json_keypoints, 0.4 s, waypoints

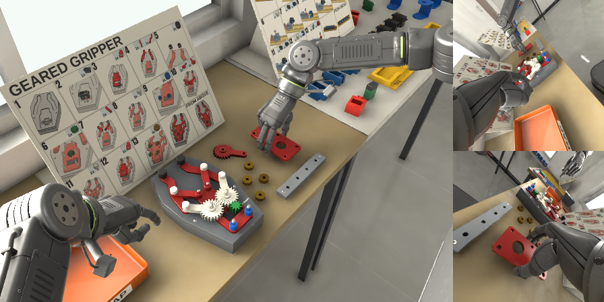R 501 -305 31, 0 1 -100, 12 99 1, 56, tips 13 5 105, 20 74 106, 6 73 105, -9 36 47, -18 35 43. L 517 126 137, 0 0 -100, -10 100 0, 0, tips 27 -65 79, 24 -92 102, 4 -33 53, -8 -32 49, -19 -32 46. Base. Camera 200 315 701, 40 -57 -72, -81 -59 1
{"right": {"points": [501.0, -306.0, 151.2, 496.9, -342.8, 30.9, 505.7, -267.5, 31.5], "thumb": [12.7, 5.0, 105.0], "index": [20.2, 73.5, 105.7], "middle": [5.7, 73.5, 105.0], "ring": [-8.8, 35.5, 46.9], "little": [-18.3, 34.7, 42.8]}, "left": {"points": [516.9, 125.9, 257.2, 515.7, 135.5, 137.2, 517.6, 115.6, 137.2], "thumb": [27.1, -65.1, 79.5], "index": [24.4, -92.5, 102.0], "middle": [4.5, -33.4, 53.4], "ring": [-8.4, -31.7, 49.4], "little": [-18.6, -31.5, 45.8]}, "base": [0.0, 0.0, 0.000]}

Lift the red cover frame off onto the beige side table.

{"right": {"points": [502.7, -309.2, 130.6, 498.7, -340.2, 10.8, 505.4, -279.3, 10.4], "thumb": [13.1, 15.2, 104.9], "index": [19.9, 68.5, 105.8], "middle": [5.5, 67.3, 104.3], "ring": [-9.0, 35.7, 46.7], "little": [-17.7, 33.9, 43.4]}, "left": {"points": [517.4, 126.8, 257.0, 515.8, 136.6, 137.0, 517.8, 116.7, 137.0], "thumb": [27.9, -66.0, 79.1], "index": [24.5, -91.8, 101.9], "middle": [4.4, -33.4, 53.3], "ring": [-8.4, -31.9, 49.7], "little": [-18.2, -31.8, 46.3]}}
